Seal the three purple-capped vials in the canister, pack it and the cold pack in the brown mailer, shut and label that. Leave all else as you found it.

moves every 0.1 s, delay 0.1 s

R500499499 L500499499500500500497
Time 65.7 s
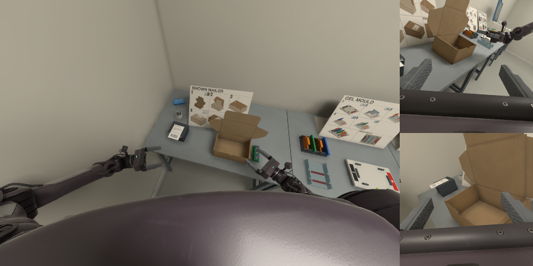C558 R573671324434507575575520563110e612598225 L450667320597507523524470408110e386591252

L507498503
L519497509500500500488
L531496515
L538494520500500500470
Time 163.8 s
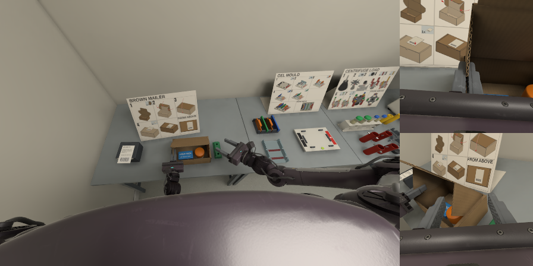C558 R527654336420531552557512581076e622573271 L463680334491507599600500509002e425621242

R463476528493468496500
R454487524494468496513
R450500517494470497500
R451512509495473497500
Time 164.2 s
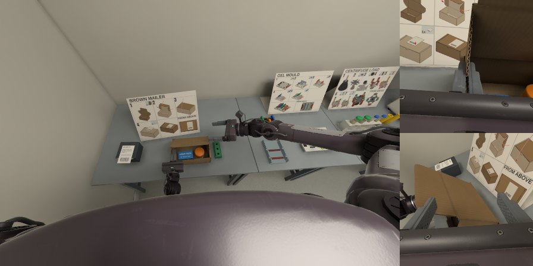C558 R509645347407538505513520597103e607573293 L463680334491508599600500509002e425621241

R464514495497482498500
R484509481499492499500
R499511474
R503515475502500500500
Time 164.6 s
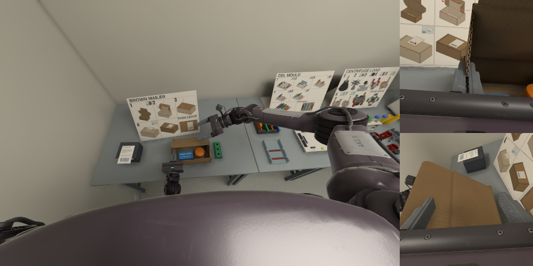C558 R498651343410539482491524597103e598575300 L463680333491507599600501509002e426621240

R503521480504500500500
R502527486506500500494
R502528493506500500500
R503526500505500499500
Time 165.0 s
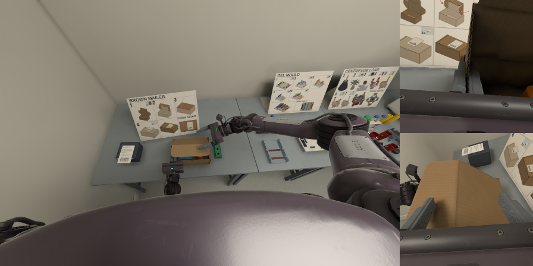C558 R498660337409539484491519598103e597580298 L463680333492506600600500508002e426621241

R503520503510500500500
R502513503518500500500
R502507502516501500494
R502502502509501500500
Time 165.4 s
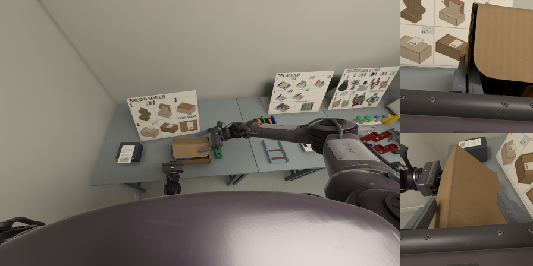C558 R499666338409540490490502600092e597582297 L463680333491507599600500509002e425621241

R501500501503500500494
R500500501
R499500501501501499494
hold
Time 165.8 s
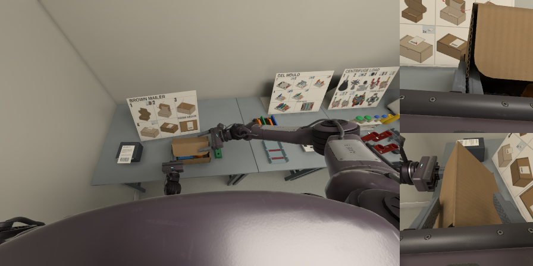C558 R499667338409540491490499600080e597582297 L463680334490508599600501510002e425621241

R500499500502500500494
hold
R500500501501501500494
hold
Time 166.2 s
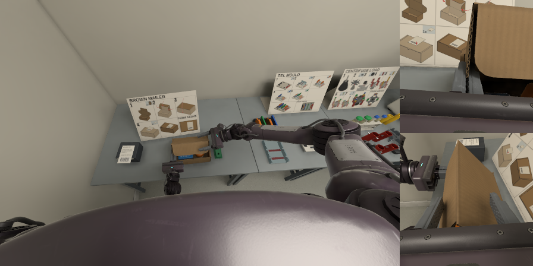C558 R499667338409540492490498599069e597582297 L463680334490508599600501510002e425621241

R499500501501501500494
L501499498501501499510
R499500500500500500497 L500499498501501499509
hold
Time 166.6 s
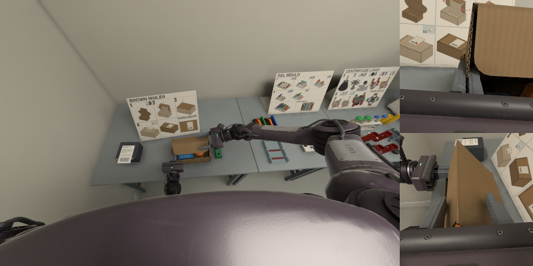C558 R499667338409540492491498600061e597582297 L463680333490508599600501510002e425621241

R499499499
L500499496501501500500
L501499485e500501487
L502498472e498501474
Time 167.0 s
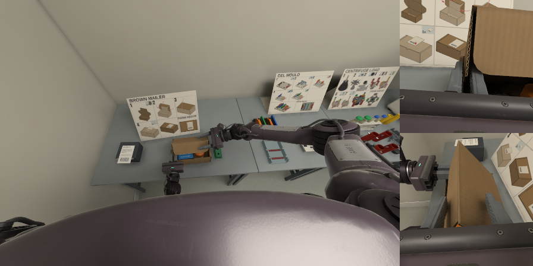C558 R499667338409540492490498600061e597582297 L463680332491507599600500509011e425621238

L502495461499500500500e495499465
R499501498 L503491460497501500496e488495463
R499504497 L504482472492503500500e471488475
R499507495 L505473486487505500497
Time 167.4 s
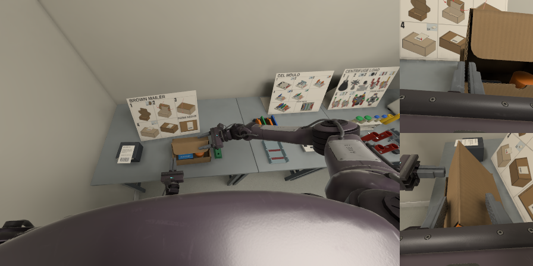C558 R499667339409540492491498600061e596582297 L465677317493512599600500507004e418619225

R499510494501500499500 L507469495482507499500
R500513493504500499500 L509466500478509499500
R500514492506500500500 L514471510480510500500
R501513492508501500500 L519483523484510501500
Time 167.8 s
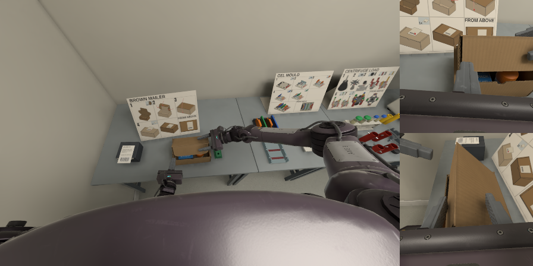C558 R499670337409540494490492599061e596585296 L468663316504540592600500496000e401609227

R501512493508501500500 L519494528487508501500
R501511493508500500500 L516501527490506501500
R501511493507500500500 L512508520493504500500
R501511492507500500500 L506515512497502500500
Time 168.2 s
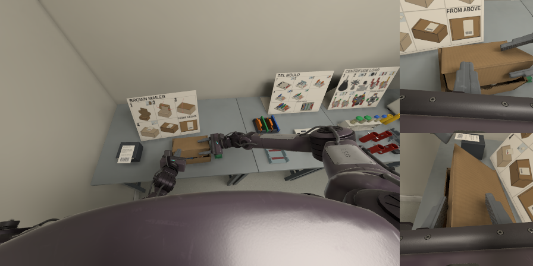C558 R499675334408539500491479597061e597587294 L476661327512556582599501485000e400610235

R501508494505500500500 L503519507499501500500
L502519505
R501501497500500499500 L501512503
hold
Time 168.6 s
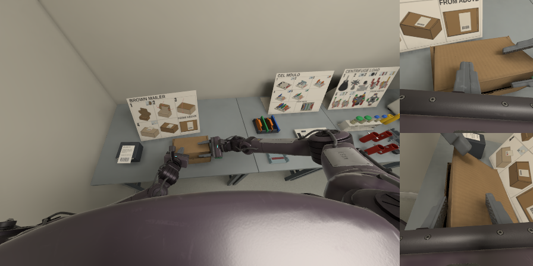C558 R500677333408538502491473596061e597588293 L477669330513558581599500483000e403611237

L500500499
hold
R501501498499500499518
R504497497 L500501499
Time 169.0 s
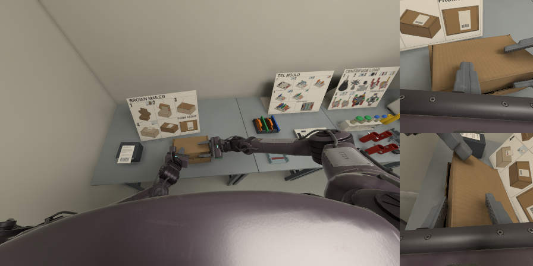C558 R500677332408539503491473596061e597588293 L478670331514558581599500483000e403612237

R510490496499500500527 L500504499500499500500
R519483497 L500506498500498500500
R526478498500500500500e521478496 L501506496
R534476499499504499500 L501509494500499500500
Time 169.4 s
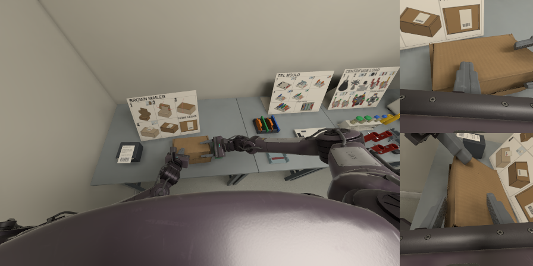C558 R506672331408539502491474596078e604582291 L478672331512557581599500485000e405613236

R541477501497510497500 L500512493
R542483498495517495500 L501515491
R538491491493524493500 L501518491
R533500483492529493500 L500517493
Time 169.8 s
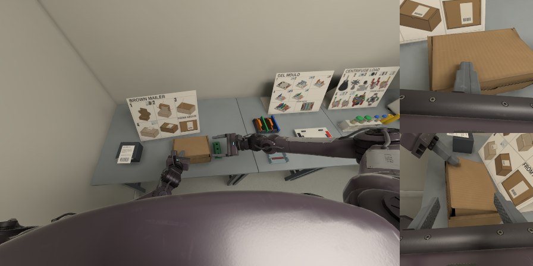C558 R523664331413545518510480597088e619571278 L478678328512557581599500486000e407614235

R530507477491530493500 L499514495
R528512471490530494500 L499512497
R527515467490530495503 L499511499
R527517465489530496500 L499508500
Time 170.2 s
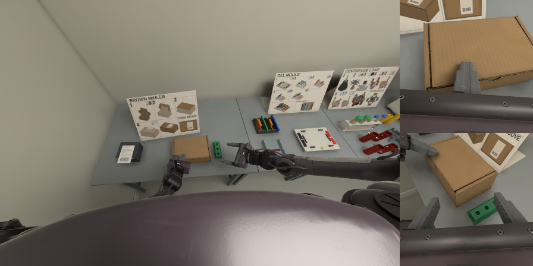C558 R537667321433558547551490585088e626568265 L478684327512557581599500486000e409615236

R527516465489530497500 L499504499
R525514468491527498500
R520510475493522499500
R511506485495514499500
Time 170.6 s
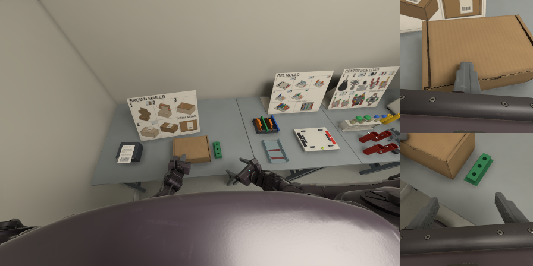C558 R549674306459569560582499557091e627570261 L478684327512556582599500486000e409615236

R504503494
hold
hold
R499499499
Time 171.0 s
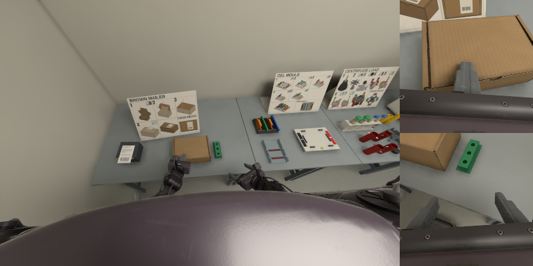C558 R551675304465571561587500550091e627571260 L478684328512556582599500486000e409615236

hold
hold
R498499499
hold
hold
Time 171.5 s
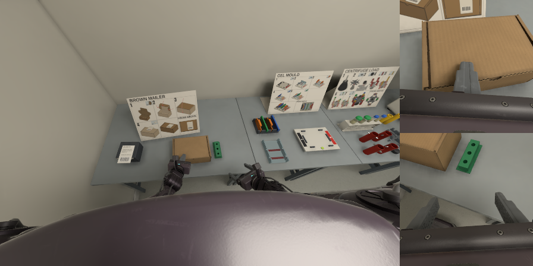C558 R551675304465571561587500550091e627571260 L478684327512556582599500486000e409615236

L498502497
L495492494499499499500
L488481491499496496508
L470479490500490487500
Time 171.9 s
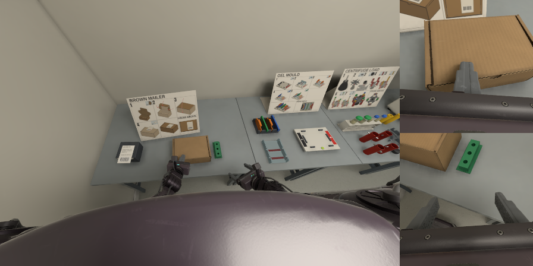C558 R551675304465571561587500550091e627571260 L476680325511557581599497489000e406614233

L451486489501484479510
L441493489502481474500
L438498489502480473505
L438502489502480473500
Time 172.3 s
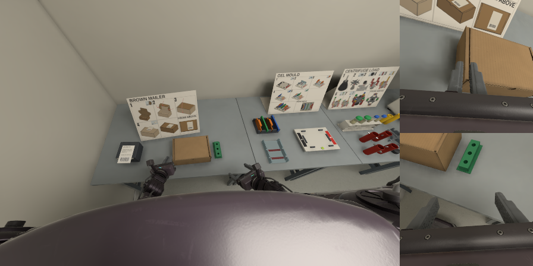C558 R551675304465571561587500550091e627571260 L452677321508552585591461514015e393602225

L439505490503481473504
L440508490503482473500
L440510489503482472505
L440510489503482472500
